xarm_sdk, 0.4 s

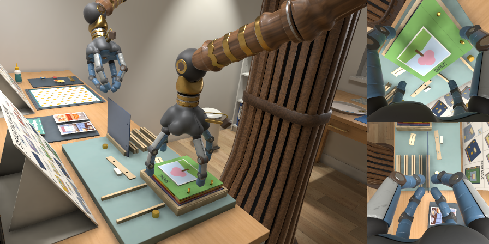R 578 -264 231, 3 57 -82, 71 -59 -39, 25, tips 0 -22 179, 23 0 179, 0 22 178, -22 0 179. L 530 121 108, 0 -1 -100, 5 100 -1, 177, tips 0 96 180, 96 0 179, 0 -101 179, -96 0 179. Base. Camera 979 676 531, -58 -72 -38, -80 59 10
right.set_servo_cartesian([578.1, -263.9, 231.0, -154.5, -25.0, 38.7])
right.set_gripper_position(107)
right.move_thumb(0.0, -22.0, 178.8)
right.move_index(22.7, 0.2, 179.0)
right.move_middle(0.0, 22.2, 178.5)
right.move_ring(-22.3, -0.5, 178.8)
left.set_servo_cartesian([529.9, 120.8, 108.2, -179.6, 0.0, 177.0])
left.set_gripper_position(771)
left.move_thumb(0.0, 95.7, 179.7)
left.move_index(96.0, 0.0, 179.2)
left.move_middle(0.3, -101.1, 178.9)
left.move_ring(-96.2, -0.2, 179.3)
base.move(0.0, 0.0, 0.0)

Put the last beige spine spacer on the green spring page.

right.set_servo_cartesian([578.8, -264.7, 230.3, -154.4, -25.0, 38.7])
right.set_gripper_position(108)
right.move_thumb(0.0, -22.4, 179.0)
right.move_index(22.6, 0.3, 179.0)
right.move_middle(0.1, 22.4, 178.7)
right.move_ring(-22.2, -0.5, 178.8)
left.set_servo_cartesian([583.8, 80.5, 116.4, -179.3, -0.7, 166.0])
left.set_gripper_position(670)
left.move_thumb(0.0, 88.7, 178.9)
left.move_index(79.5, -0.2, 178.8)
left.move_middle(0.0, -82.3, 178.8)
left.move_ring(-80.4, -0.1, 179.0)
